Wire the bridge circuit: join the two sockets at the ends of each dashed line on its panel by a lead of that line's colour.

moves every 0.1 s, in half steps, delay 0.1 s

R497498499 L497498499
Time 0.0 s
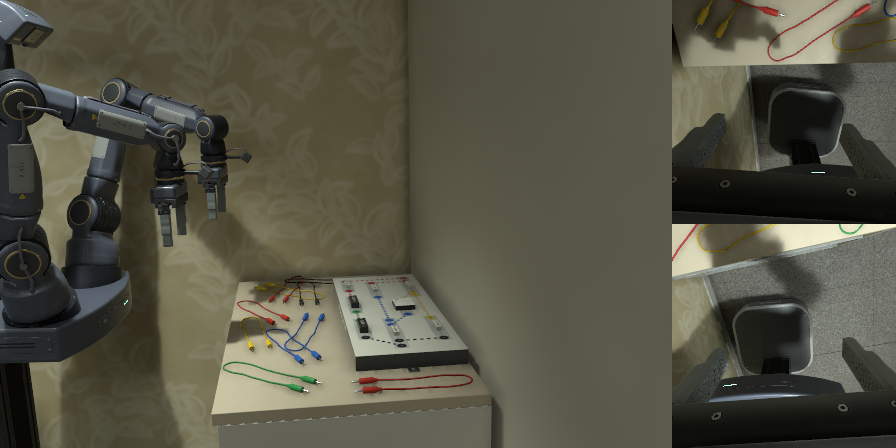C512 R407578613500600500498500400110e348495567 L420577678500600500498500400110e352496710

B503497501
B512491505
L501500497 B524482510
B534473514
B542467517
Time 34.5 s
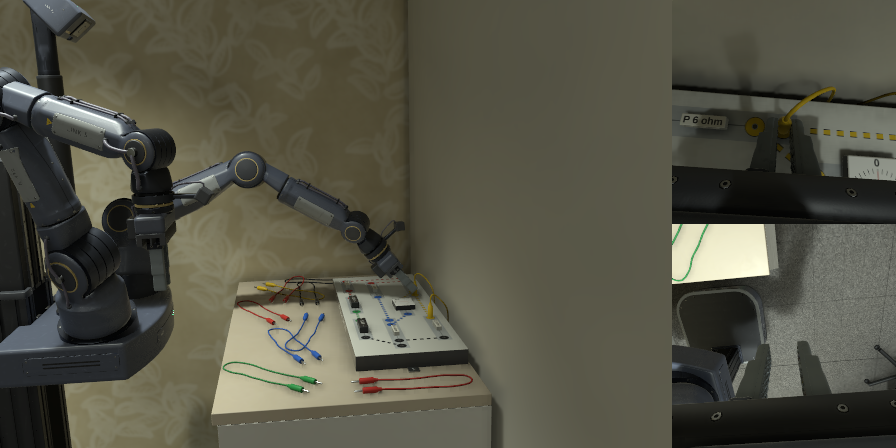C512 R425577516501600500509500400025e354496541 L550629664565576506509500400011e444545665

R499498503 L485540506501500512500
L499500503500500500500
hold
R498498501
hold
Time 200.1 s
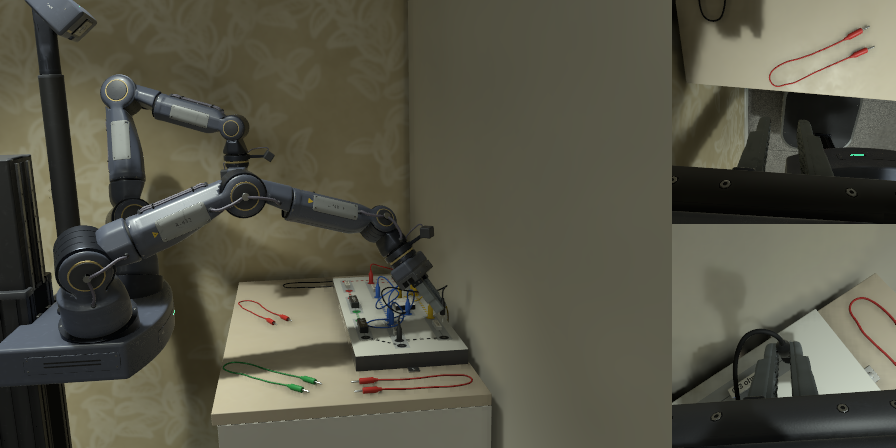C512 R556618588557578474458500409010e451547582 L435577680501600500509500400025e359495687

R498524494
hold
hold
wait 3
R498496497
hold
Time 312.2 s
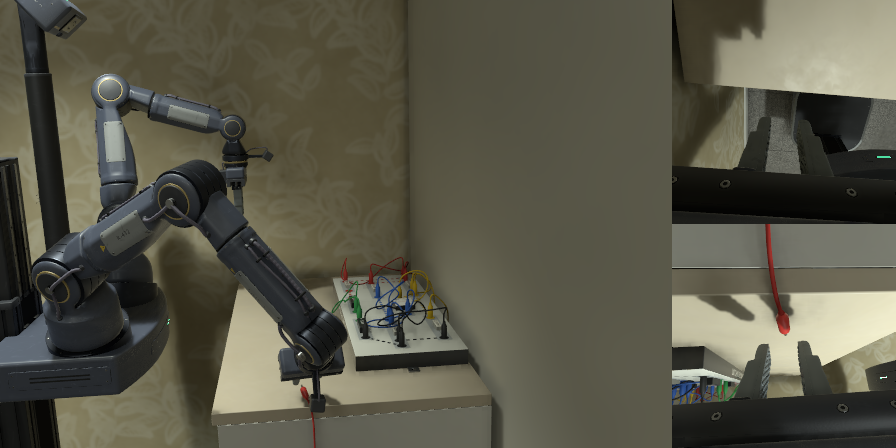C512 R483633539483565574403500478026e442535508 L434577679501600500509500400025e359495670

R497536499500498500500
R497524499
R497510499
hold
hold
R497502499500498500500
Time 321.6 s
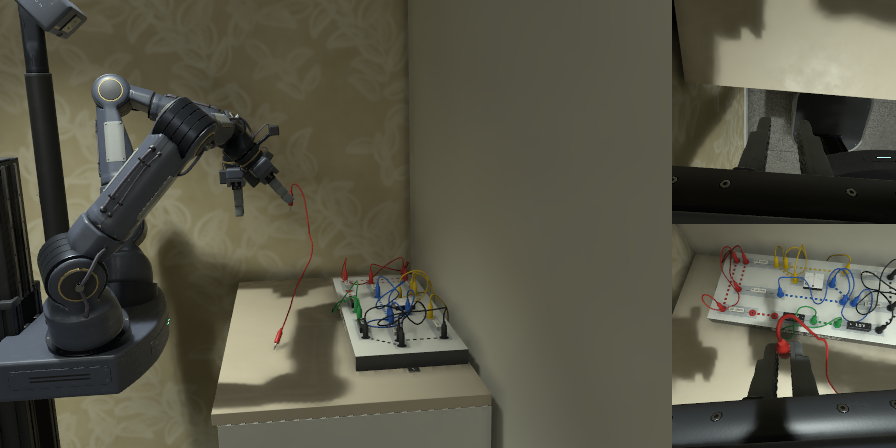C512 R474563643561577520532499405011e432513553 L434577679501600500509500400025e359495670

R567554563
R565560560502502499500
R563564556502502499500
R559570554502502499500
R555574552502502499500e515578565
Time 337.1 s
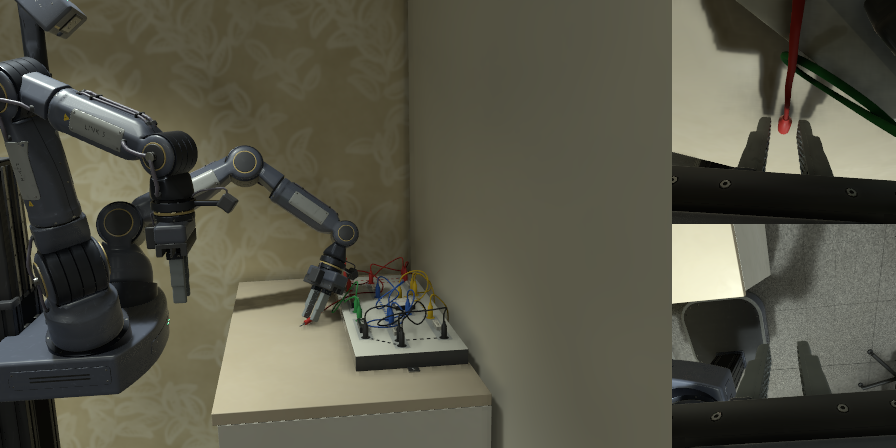C512 R437578501500600501508501400025e368492527 L480638639459584466564500423025e441542666

L500500500
hold
hold
hold
L497494499
L497472499504502495500
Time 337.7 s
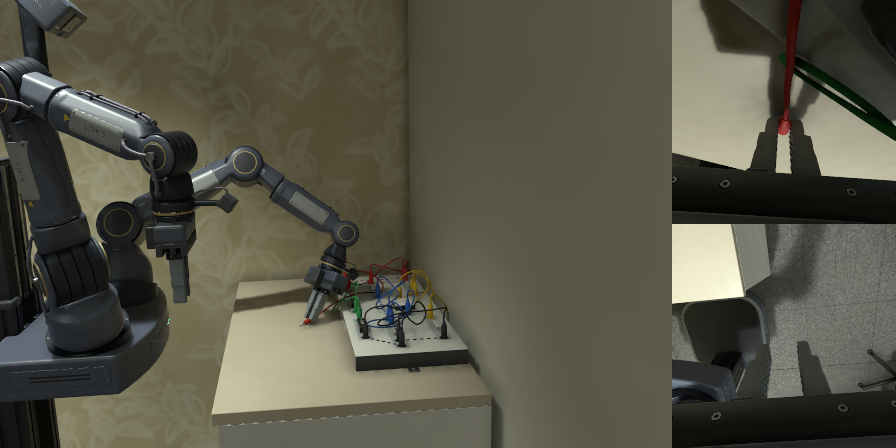C512 R437578501501600501508501400025e368492527 L480638638459584466564500423011e441543666

L500446500508506487500
L506420501514510481500
L508404502517514479500
L514396507518514476500
L520396511518514476500
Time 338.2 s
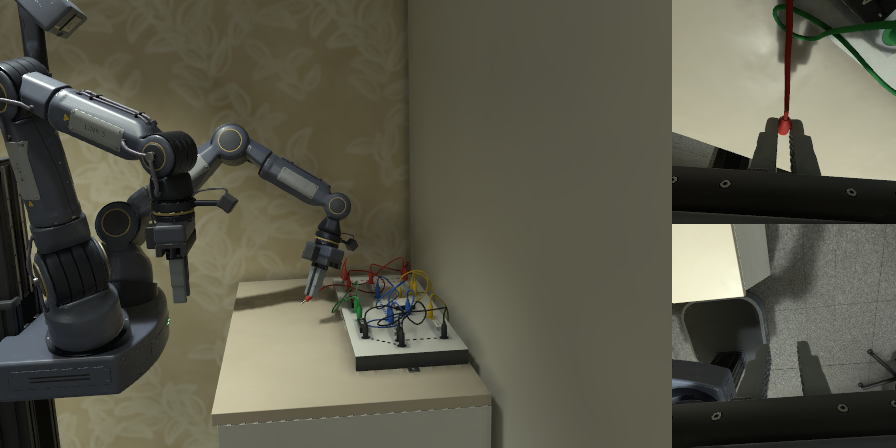C512 R437578501500600501508501400025e368492527 L482620639469593478557500418011e434528663

L528398517516516474500
L535406520517516472500
L542414527516516470500
L547424531516516470500
L554440536515516468500
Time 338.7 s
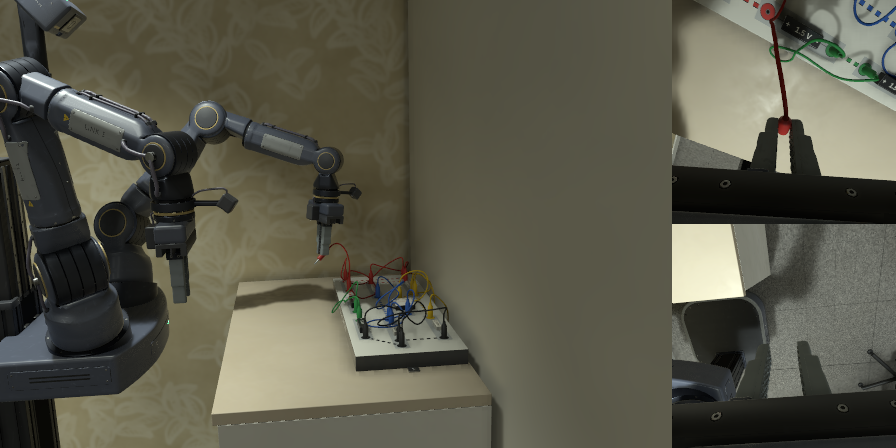C512 R437578501500600501508501400025e368492527 L491595644492600496545500411011e423514659

L555456538515516468500
L555476542514516467500
L554496540512516468500
L546522539511516466500
L538542537511516466500
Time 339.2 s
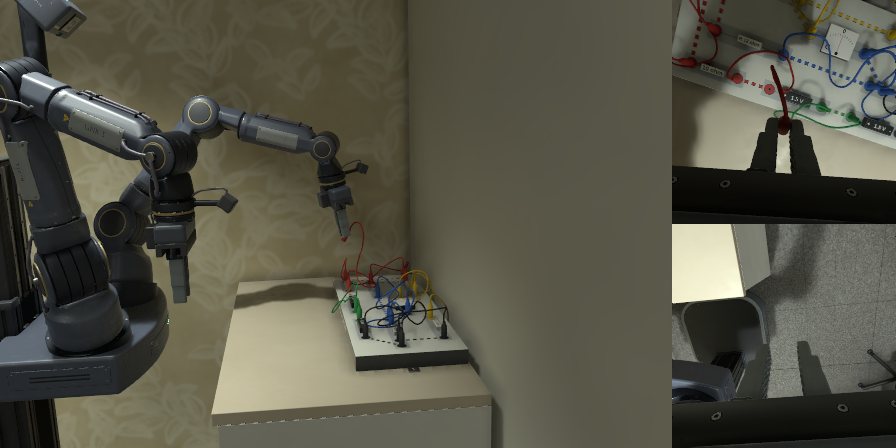C512 R437578501501600501508501400025e368492527 L506589654521597507531500405011e419510660

L524562532508516466500
L512580525508516466500
L500590517506516467500
L490594510505516468500
L483584504504512473500
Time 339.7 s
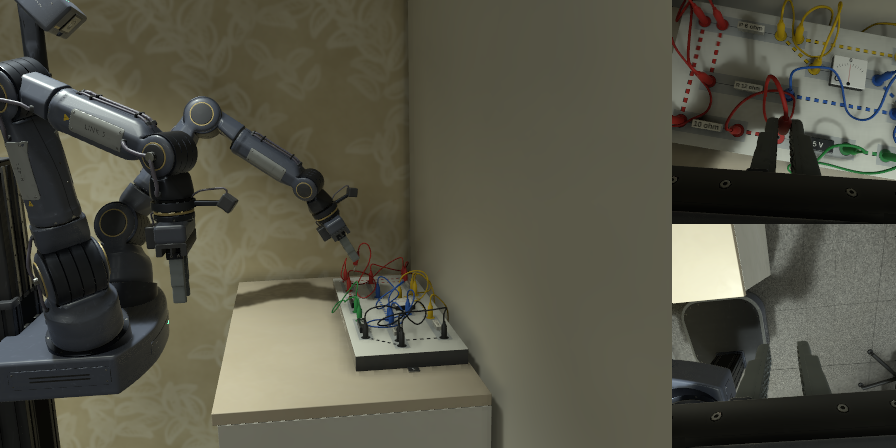C512 R437578501501600501508501400025e368492527 L511608661551586508516500401011e418511663

L483566500503510479500
L486546497502508484500
L492526498500504490500
L494512499
hold
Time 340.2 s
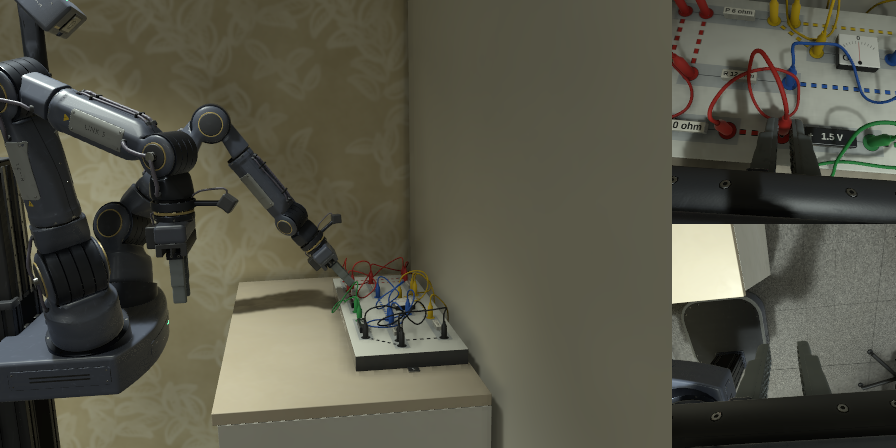C512 R437578501501600501508501400025e368492527 L508622661564577506509500400011e425514650

hold
L498498501
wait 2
L498500501
L498502501
L497504502
L498508501
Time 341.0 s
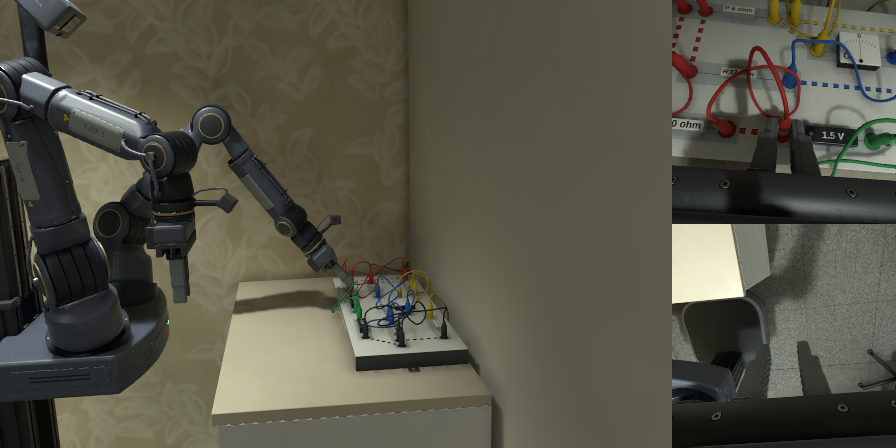C512 R437578501501600501508501400025e368492527 L508623661564577506510500400011e425514649

L497510499
L499510498
L497510499
L496512501
L496512501
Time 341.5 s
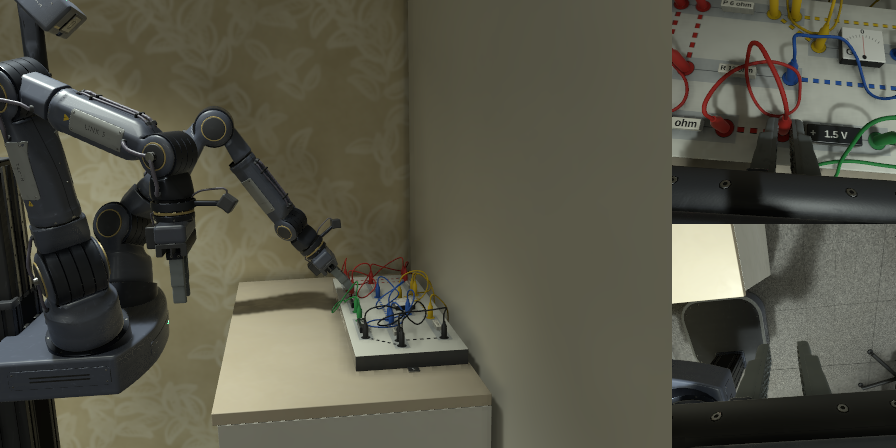C512 R437578501501600501508501400025e368492527 L508625661564576506509500400011e427516647

L495514503501500504500
L493514505
L493516505
L493520505501498504500
L493522505502498506500
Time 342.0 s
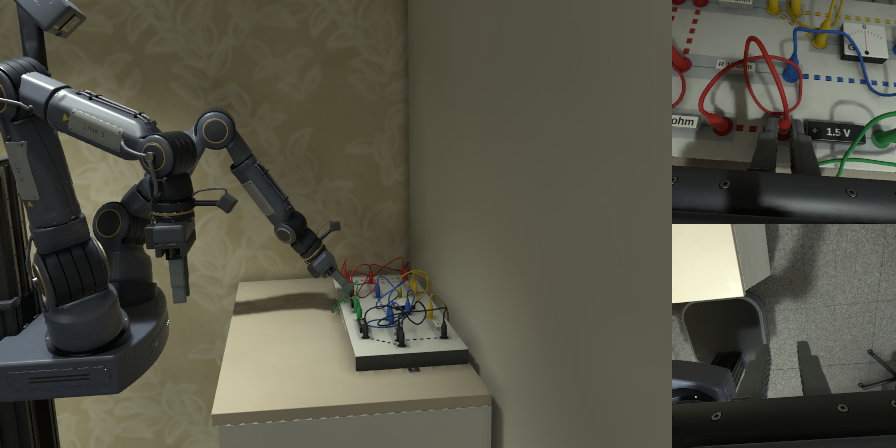C512 R437578500501600501508501400025e368492527 L507627661564576505509500400011e428517647

L492520506
L488520508502500506500
L487524509
L487528509501498509500
L487530509
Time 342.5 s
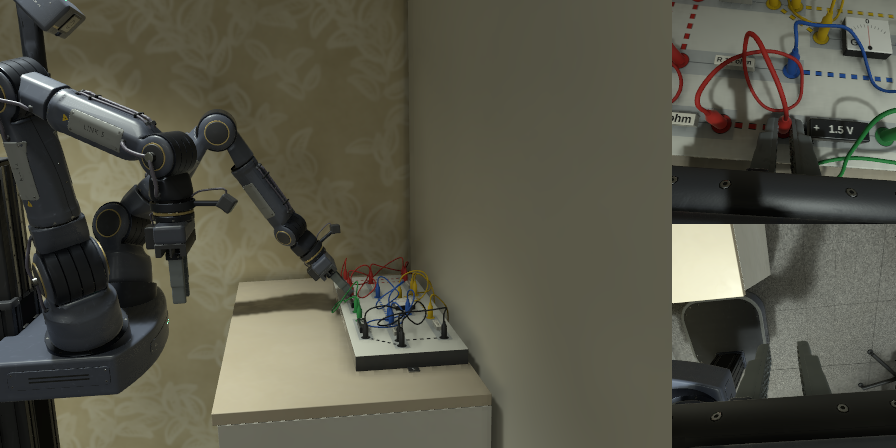C512 R437578500501600501508501400025e368492527 L507629661564576505509500400011e429518646

L499500503500500500500
hold
hold
hold
hold
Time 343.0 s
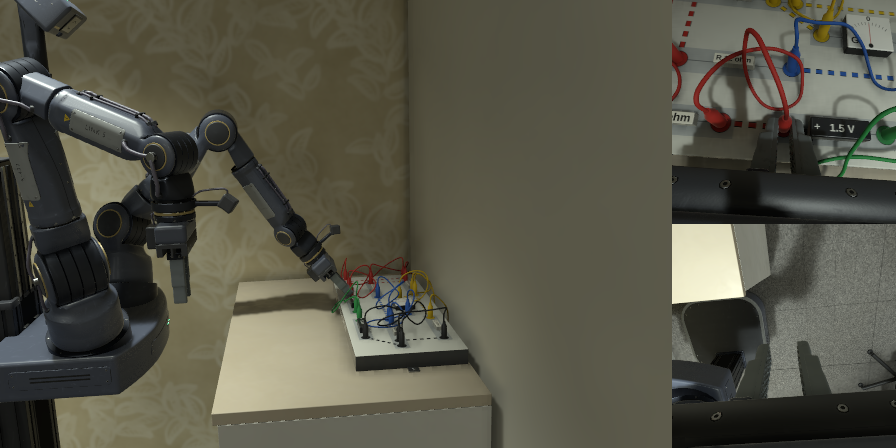C512 R437578501501600501508501400025e368492527 L507629661564577505509499400011e429518647

L499494503
L499492503
hold
hold
L497498499500500500500
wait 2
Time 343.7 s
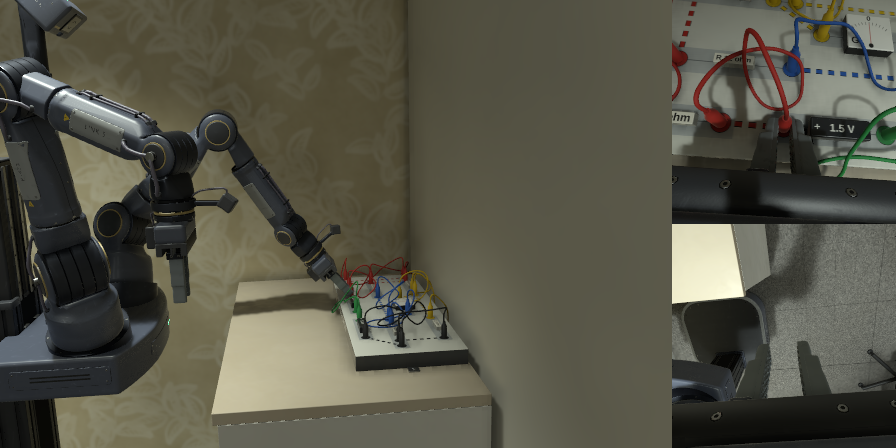C512 R437578501501600501508501400025e368492527 L507629661563577505509499400011e429518647

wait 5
L498498501500500500514
hold
hold
hold
hold
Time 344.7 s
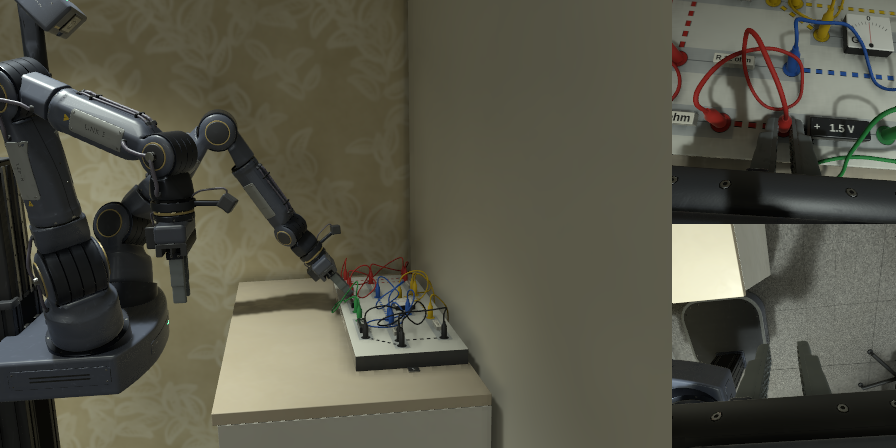C512 R437578501501600501508501400025e368492527 L507629661563577505509500400012e429518647

hold
L496494501
L486472500499500503500
L474448501498500508500
L457430505497500514500
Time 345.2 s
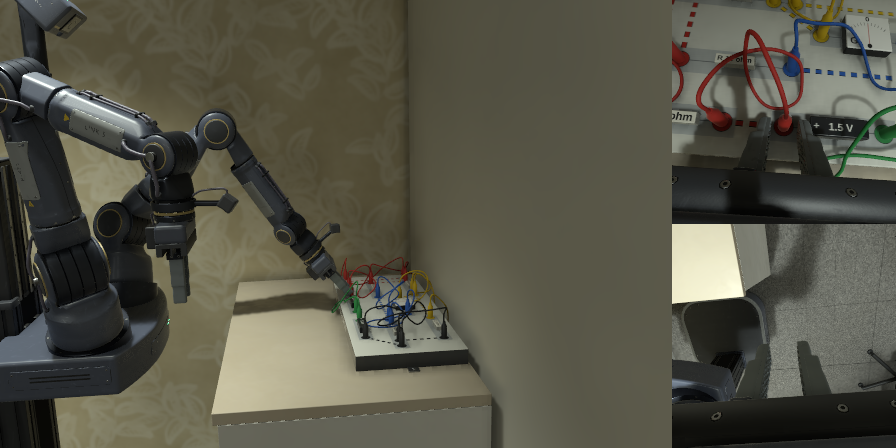C512 R437578501500600501508501400025e368492527 L506627661563578505509500400025e427516648

L444424507500500517500
L435422508499500520500
L429426510497500521500
L422434514497500521500
L415440517499502523500
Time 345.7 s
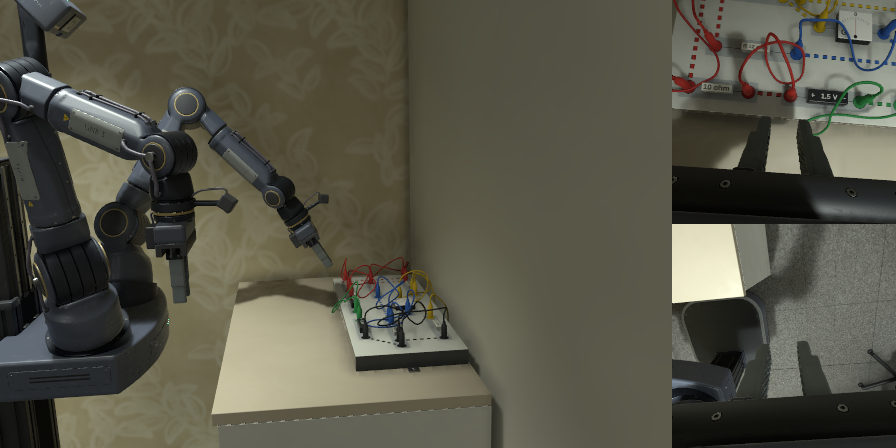C512 R437578501500600501508501400025e368492527 L492608663550586504509499400025e405504668

L413446521499502523500
L411452522499500523500
L409456523499500523500
L407460527497500524500
L408462529497500524500
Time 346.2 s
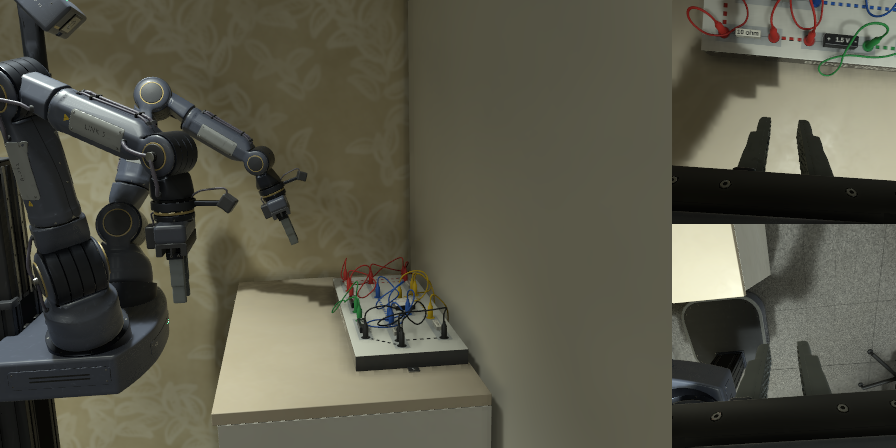C512 R437578501500600501508501400025e368492527 L469593669532595503509500400025e383498673

L405462528497500524500
L404462527498500526500
L405460528498500526500
L422464524499500523500
L438468518498500518500
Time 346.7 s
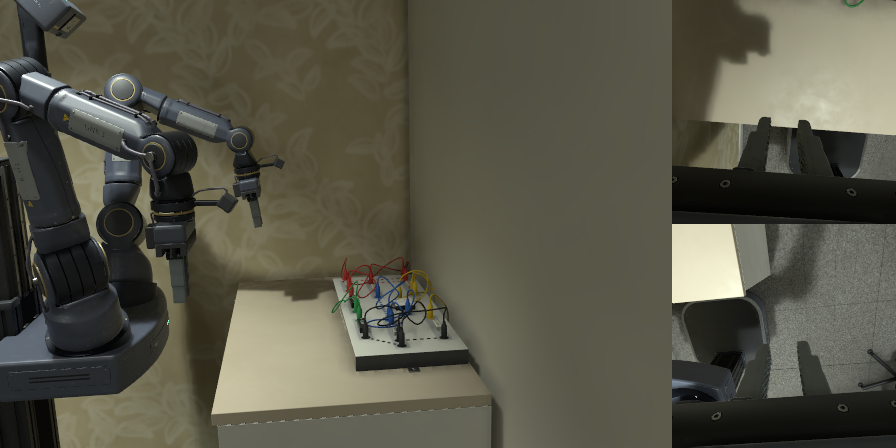C512 R437578501500600501508501400025e368492527 L445583676512599501508500400025e365495672

L457476512499500513500
L474482508498500508500
L488492503
hold
L497500499
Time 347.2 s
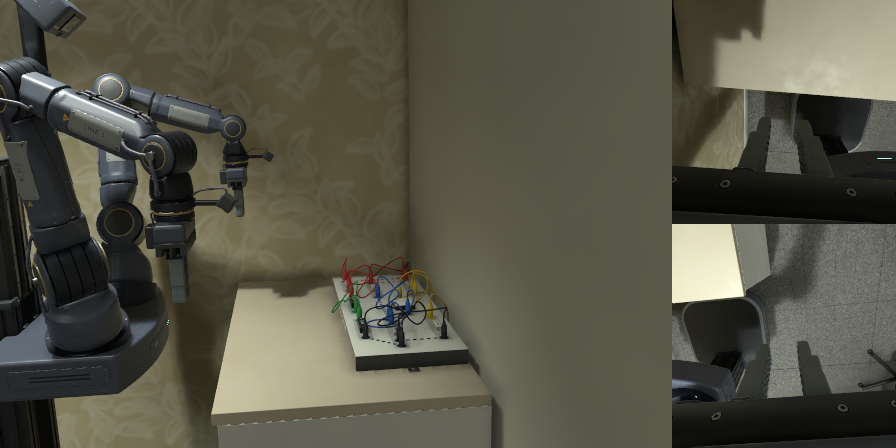C512 R437578501501600501508501400025e368492527 L435577679502600500508500400025e359495671

hold
hold
hold
hold
hold
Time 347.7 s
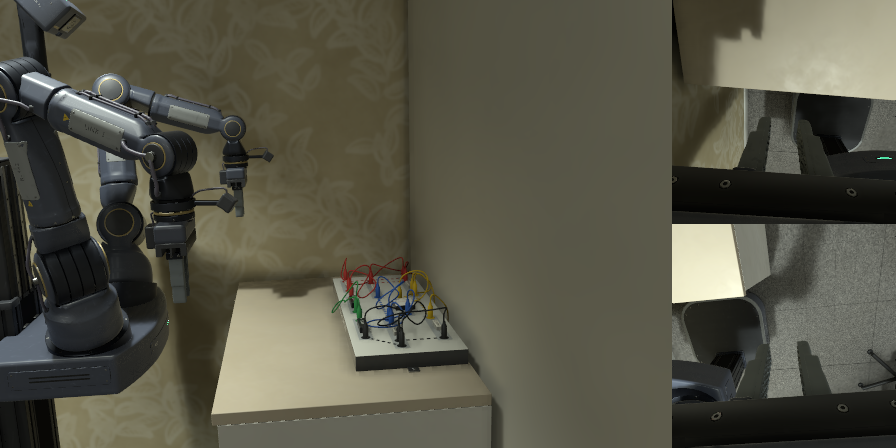C512 R437578501501600501508501400025e368492527 L434577679501600500508500400025e359495671

hold
hold
hold
hold
hold
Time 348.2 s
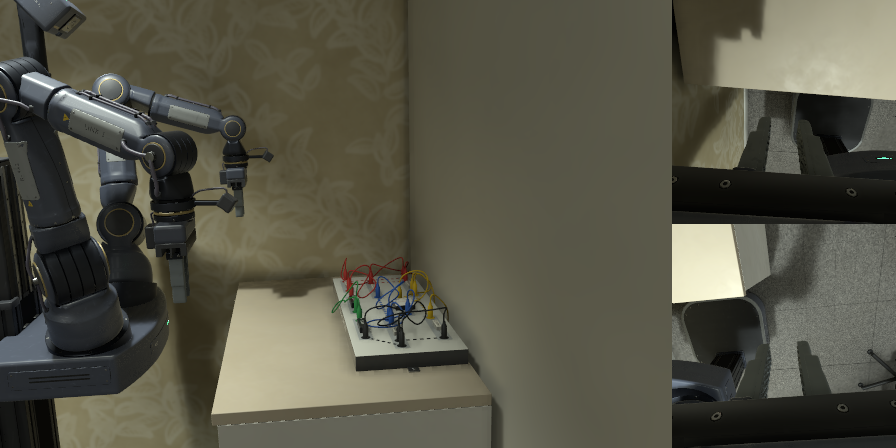C512 R437578501501600501508501400025e368492527 L434577679501600500508500400025e359495671

done
